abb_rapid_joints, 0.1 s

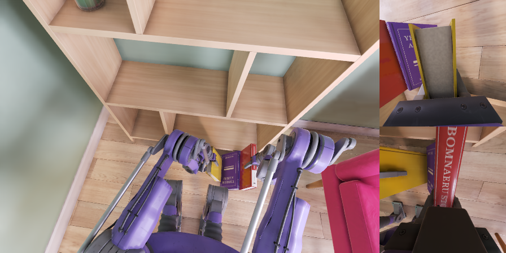R joints 17 62 163 11 81 -19, 358 -289 243, -4 14 -99, -1 -99 -14, 32. L joints -20 81 159 18 74 14, 373 -98 145, -7 -37 -93, -1 93 -37, 32. Torso joints 21. Head 8 64. Camera 69 8 1269, 43 6 -90, 14 -99 0
T_ROB_R: MoveAbsJ [17.1,61.7,162.8,11.3,81.3,-18.7], vmax, fine, tool0;
T_ROB_R: g_MoveTo 32.0;
T_ROB_L: MoveAbsJ [-19.7,81.5,158.7,17.7,74.0,14.2], vmax, fine, tool0;
T_ROB_L: g_MoveTo 31.9;
Set_torso [20.9];
Set_head [8.0,64.1];

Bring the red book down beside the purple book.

T_ROB_R: MoveAbsJ [15.1,60.2,163.0,11.7,81.3,-16.9], vmax, fine, tool0;
T_ROB_R: g_MoveTo 0.0;
T_ROB_L: MoveAbsJ [-20.8,81.1,158.4,15.8,73.8,15.7], vmax, fine, tool0;
T_ROB_L: g_MoveTo 0.0;
